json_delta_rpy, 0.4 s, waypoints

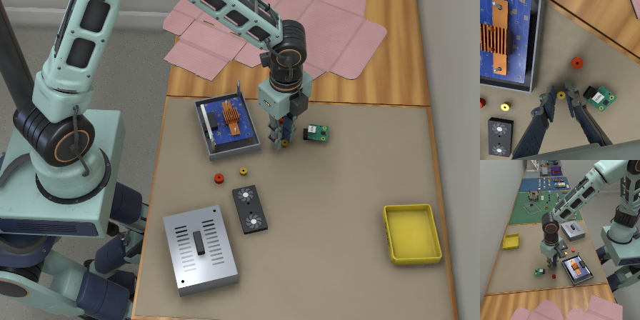R 448 141 22, 0 0 -100, 72 70 0, 20. Base. Camera 417 -712 1176, -4 56 -82, 100 6 -1

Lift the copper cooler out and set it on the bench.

{"arm": {"position": {"x": -0.1, "y": 0.1, "z": 11.7}, "rotation": {"roll": 0.0, "pitch": 0.1, "yaw": 0.1}, "grip": 0.21}, "base": {"forward": -0.1, "left": 0.0, "turn_left": 0.0}}
